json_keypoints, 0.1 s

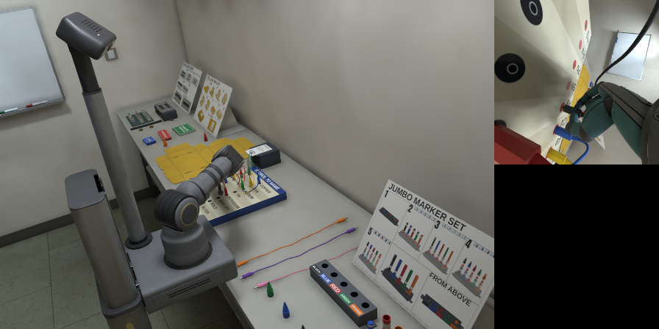R 356 571 61, 60 48 -64, -63 78 0, 2, tips 14 29 90, 15 48 92, 6 38 52. Base. Camera -108 -1091 981, 31 84 -45, 90 -41 -14
{"arm": {"points": [283.9, 513.0, 138.1, 362.3, 562.4, 61.1, 348.7, 579.3, 61.2], "thumb": [14.4, 28.6, 89.8], "index": [15.3, 47.9, 92.1], "middle": [5.7, 37.9, 52.2]}, "base": [0.0, 0.0, 0.000]}

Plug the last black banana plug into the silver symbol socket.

{"arm": {"points": [277.5, 520.9, 130.6, 360.9, 561.1, 53.6, 350.4, 578.1, 53.6], "thumb": [17.6, 44.4, 81.8], "index": [19.3, 30.7, 80.8], "middle": [5.7, 37.9, 52.1]}, "base": [0.0, -0.1, 0.000]}
